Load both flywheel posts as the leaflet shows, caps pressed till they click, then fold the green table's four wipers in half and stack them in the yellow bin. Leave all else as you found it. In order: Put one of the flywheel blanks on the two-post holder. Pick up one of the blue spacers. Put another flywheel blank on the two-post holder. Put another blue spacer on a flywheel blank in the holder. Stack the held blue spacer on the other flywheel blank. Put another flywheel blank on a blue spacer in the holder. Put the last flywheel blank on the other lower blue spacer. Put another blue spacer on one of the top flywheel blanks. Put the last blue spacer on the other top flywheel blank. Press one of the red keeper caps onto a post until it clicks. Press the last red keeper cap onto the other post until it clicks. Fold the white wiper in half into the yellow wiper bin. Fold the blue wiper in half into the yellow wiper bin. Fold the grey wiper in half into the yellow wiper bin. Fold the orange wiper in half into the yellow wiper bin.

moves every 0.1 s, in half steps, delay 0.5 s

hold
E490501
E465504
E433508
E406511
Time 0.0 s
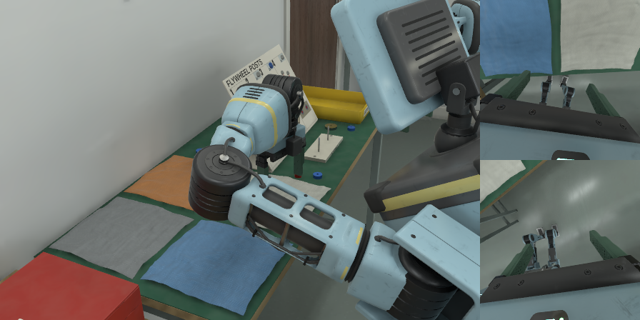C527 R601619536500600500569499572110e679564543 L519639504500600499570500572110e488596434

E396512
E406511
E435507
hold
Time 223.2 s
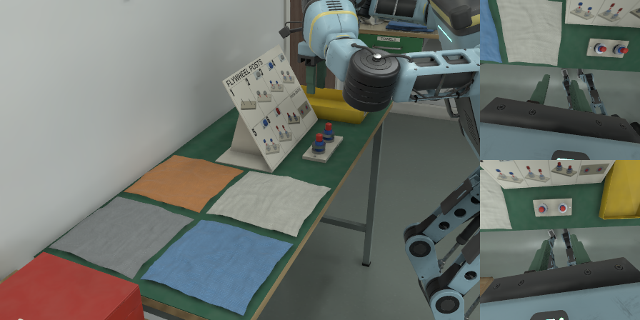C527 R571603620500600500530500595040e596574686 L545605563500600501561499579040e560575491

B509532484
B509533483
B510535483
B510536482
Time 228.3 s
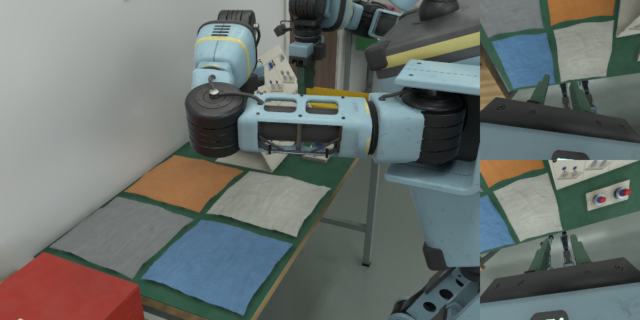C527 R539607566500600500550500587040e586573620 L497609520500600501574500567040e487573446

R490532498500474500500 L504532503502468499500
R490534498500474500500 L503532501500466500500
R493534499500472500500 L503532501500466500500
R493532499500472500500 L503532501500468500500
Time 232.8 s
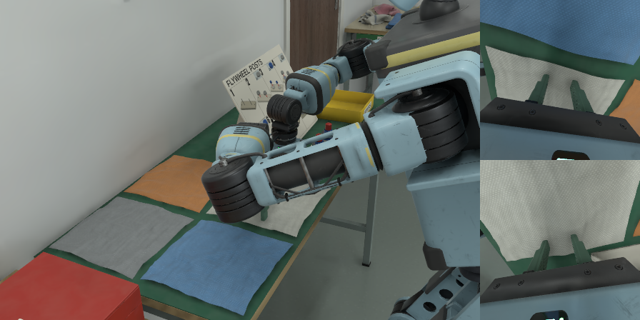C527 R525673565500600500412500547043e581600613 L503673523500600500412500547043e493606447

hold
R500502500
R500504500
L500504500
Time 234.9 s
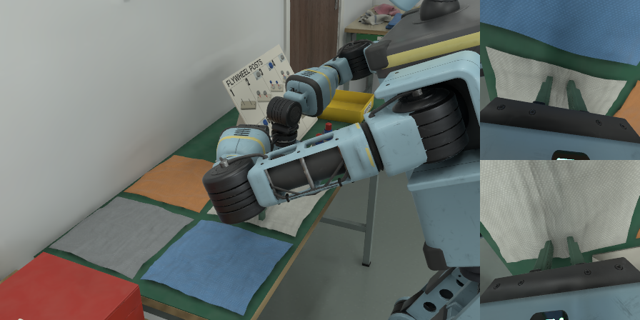C527 R525674565500600500412500547027e581600613 L504673522500600499412501547028e494607447

hold
R498502501500500500495 L498504501502500499495
hold
L498504501500500500500
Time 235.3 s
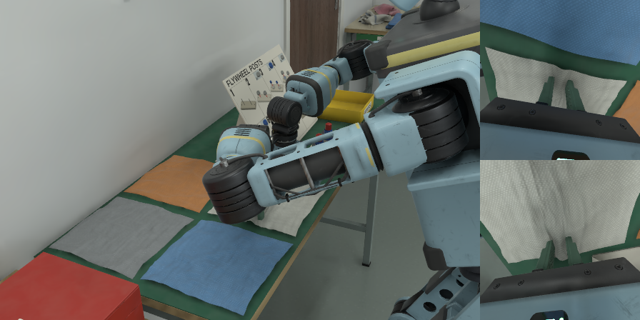C527 R525674565500600500412500547022e581600613 L504673523500600500412500547022e494607447

hold
R499502503500500500494 L498504501500500500494
hold
hold
R500502500
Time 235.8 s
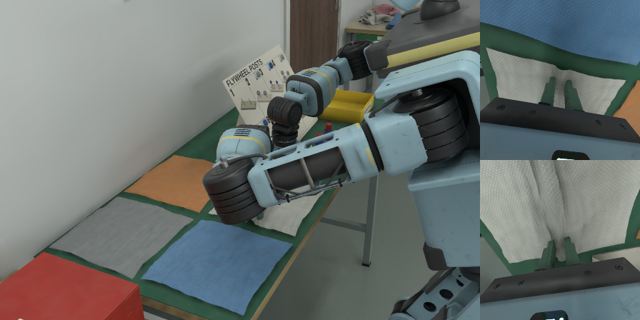C527 R525674565500600500412500547018e581600613 L504673523500600500412500547018e494607447

R500502500500500500496 L499504498500500500496
hold
R498502501500500500497 L500504500500500500497
hold
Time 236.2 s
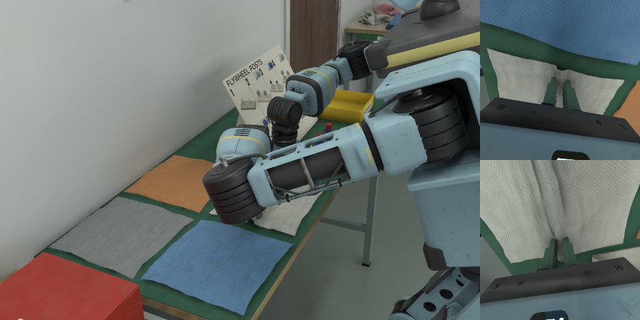C527 R525674565500600500412500547012e581600613 L504673523500600500412500547012e494607447

hold
hold
L500504500500500500497
hold
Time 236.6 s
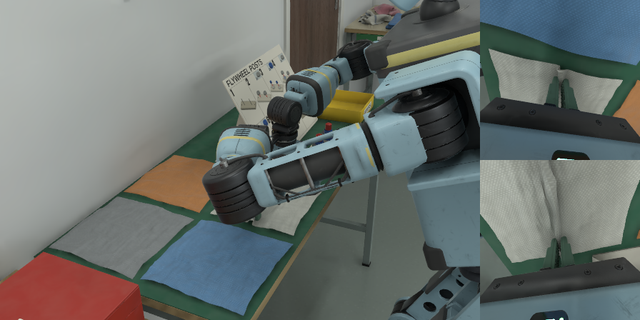C527 R525674565500600500412500547002e581600613 L503673523500600500412500547002e494607447

hold
L499504498500500500504
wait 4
R500496500 L500496500
R500488500 L500490500
R500476500 L500480500
R500470500500498500500 L500472500499498498500
R500466500 L500466500
R500462500 L500462500
R500454500 L500454500
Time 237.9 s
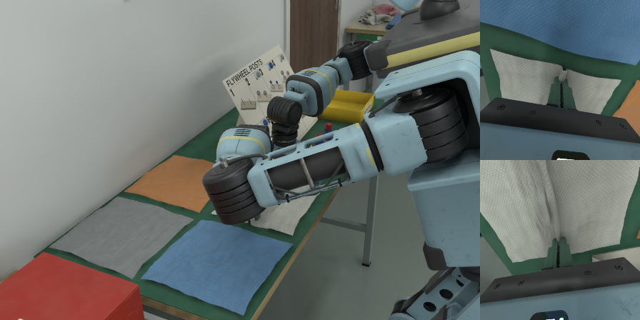C527 R525674565500600500412500547002e581600613 L504673523500600500412500547002e493607447

R500446500 L498446501
R502442499 L500442500
R501442502e497466506 L500442500
R501444502e496464505 L500444500
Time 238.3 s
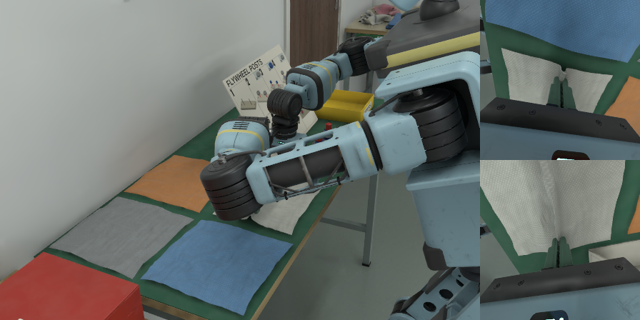C527 R525667565500600500411500546002e581597614 L504667523501600500411500546002e493604447

R500444500 L500444500
R500442500 L500442500
R502444499503500501500 L502444499499500503500
R507446496507500510500 L508444498503500510500
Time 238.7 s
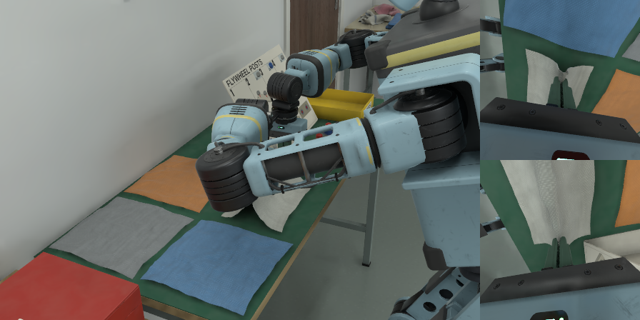C527 R525656565500600500411500546002e582592616 L503656523500600500411500546002e491599446

R514446493509498518500 L513446495509500518500
R516446492511500521500 L516444492512500523500
R514448493512500523500 L516446492512498523500
R512458493509500518500 L512458493509500518500
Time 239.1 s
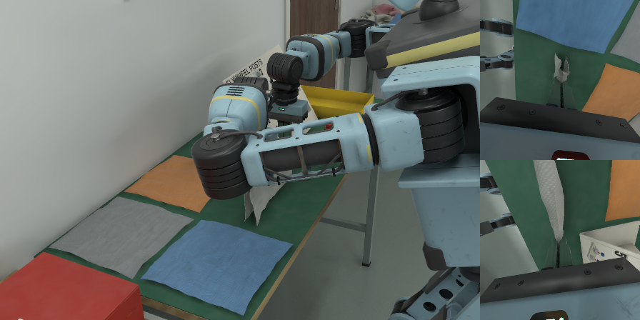C527 R525643565500600500411500546002e581585617 L503643523500600500411500546002e489593447

R509470495507500512500 L509472495507500512500
R504484498504500507500 L504486498
hold
hold
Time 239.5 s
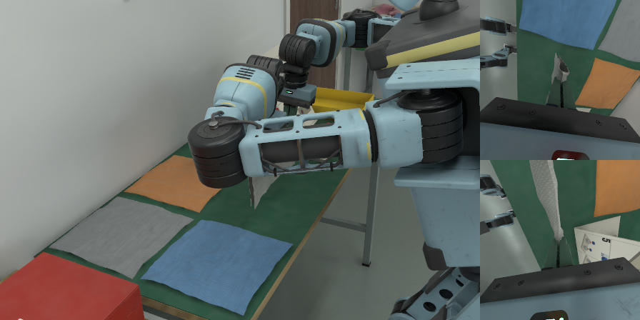C527 R528631564488599506412487546002e583579619 L506631522488599506412487546002e488587446

hold
L500500500
hold
hold
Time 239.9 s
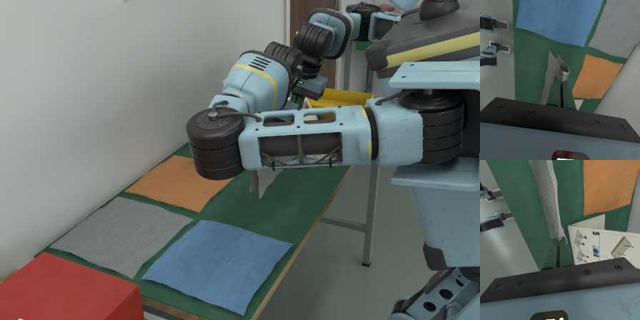C527 R530624563478597512414475544002e584575619 L508624520478597511414476544002e487583445

hold
hold
E497499
E482495
